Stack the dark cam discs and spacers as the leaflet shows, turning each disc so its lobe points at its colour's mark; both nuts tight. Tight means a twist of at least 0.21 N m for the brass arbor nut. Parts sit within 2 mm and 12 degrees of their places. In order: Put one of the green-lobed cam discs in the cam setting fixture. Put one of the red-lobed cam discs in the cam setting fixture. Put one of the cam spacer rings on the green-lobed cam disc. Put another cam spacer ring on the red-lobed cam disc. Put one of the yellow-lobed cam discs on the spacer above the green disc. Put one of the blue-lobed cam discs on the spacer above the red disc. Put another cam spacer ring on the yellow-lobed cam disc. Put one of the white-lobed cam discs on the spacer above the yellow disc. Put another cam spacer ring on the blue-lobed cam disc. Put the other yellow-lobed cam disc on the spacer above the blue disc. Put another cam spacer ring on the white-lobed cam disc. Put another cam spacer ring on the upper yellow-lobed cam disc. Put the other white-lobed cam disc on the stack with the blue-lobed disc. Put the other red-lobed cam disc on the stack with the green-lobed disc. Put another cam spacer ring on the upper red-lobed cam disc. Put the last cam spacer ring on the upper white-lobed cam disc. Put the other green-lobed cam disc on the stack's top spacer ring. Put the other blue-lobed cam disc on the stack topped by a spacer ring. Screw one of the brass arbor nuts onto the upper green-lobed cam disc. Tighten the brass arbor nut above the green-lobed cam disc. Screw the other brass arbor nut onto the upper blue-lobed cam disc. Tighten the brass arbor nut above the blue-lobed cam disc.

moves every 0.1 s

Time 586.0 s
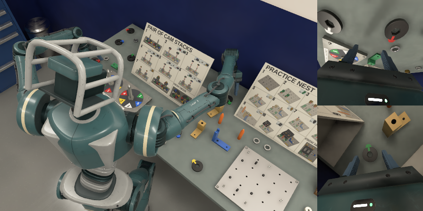C554 R593750450506590456401500486067e559692406 L413750509542590487530500595067e354680453

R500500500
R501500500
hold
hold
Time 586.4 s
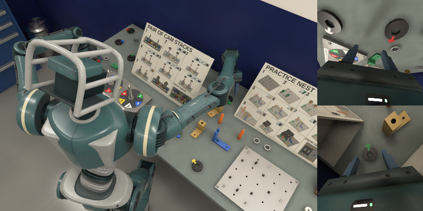C554 R593750450506590457401500486067e560692406 L413750509542590487530500595067e354680453

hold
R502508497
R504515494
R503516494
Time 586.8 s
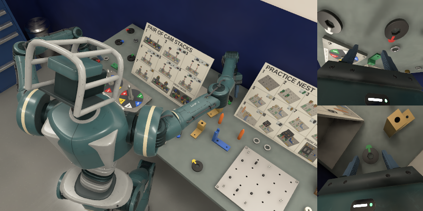C554 R594754449506590457401500486067e560693405 L413750509542590487530500595067e354680453

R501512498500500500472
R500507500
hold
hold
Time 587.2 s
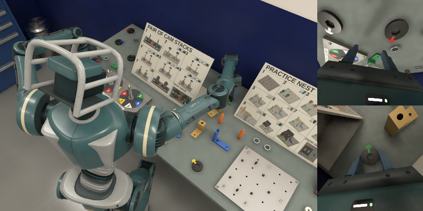C554 R594756449506590457401500486049e560694405 L412750508542590487530500595067e354680453

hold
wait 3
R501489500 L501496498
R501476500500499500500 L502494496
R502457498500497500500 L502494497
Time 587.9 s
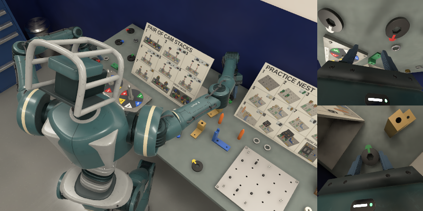C554 R594752449506590457401500486049e561692404 L413749508541590487530500595067e353679453

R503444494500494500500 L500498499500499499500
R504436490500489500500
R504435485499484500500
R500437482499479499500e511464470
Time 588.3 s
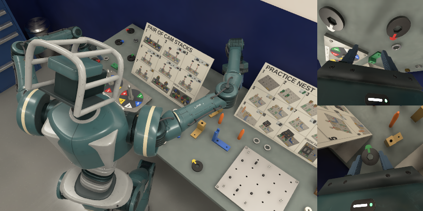C554 R595727445513590458404500471049e565682396 L413749507542590487530500596067e353679453

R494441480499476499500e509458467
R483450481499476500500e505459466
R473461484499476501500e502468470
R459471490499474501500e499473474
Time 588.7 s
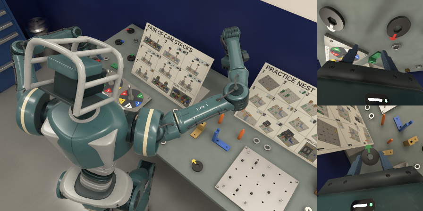C554 R589706437527590465420501440049e568666382 L413749507542590487530500596067e353679453

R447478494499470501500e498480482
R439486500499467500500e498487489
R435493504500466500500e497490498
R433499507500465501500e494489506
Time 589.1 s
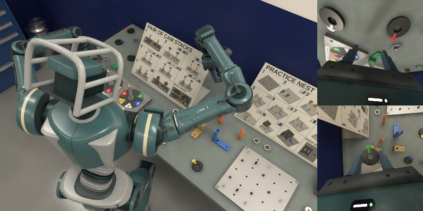C554 R566700437540590481455500411049e568659377 L413749507542590487530500596067e353679453

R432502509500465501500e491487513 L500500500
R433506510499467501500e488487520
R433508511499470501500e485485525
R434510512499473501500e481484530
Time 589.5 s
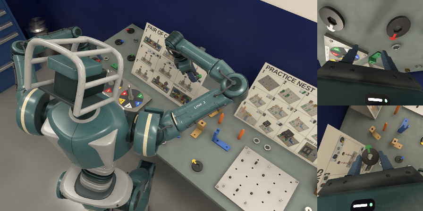C554 R538702441545589501501500400049e563654384 L413749507542590487530500596067e353679453

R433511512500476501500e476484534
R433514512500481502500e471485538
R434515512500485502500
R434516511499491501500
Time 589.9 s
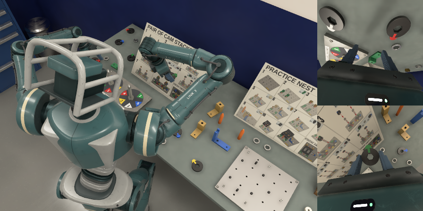C554 R512706445543590513529500404049e551647399 L413749507542590487530500596067e353679453

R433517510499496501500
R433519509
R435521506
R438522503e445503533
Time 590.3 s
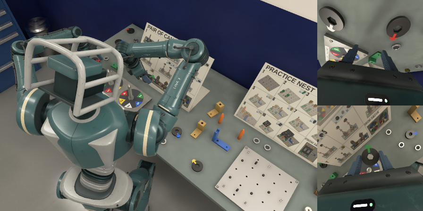C554 R485714449543589514533499406049e530646417 L413749507542590487530500596067e353679453

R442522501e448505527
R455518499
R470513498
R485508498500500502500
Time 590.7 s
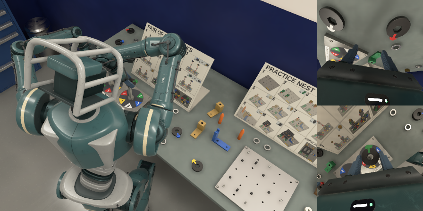C554 R467721449542589514533500406049e513648425 L413749507542590487530500596067e353679453

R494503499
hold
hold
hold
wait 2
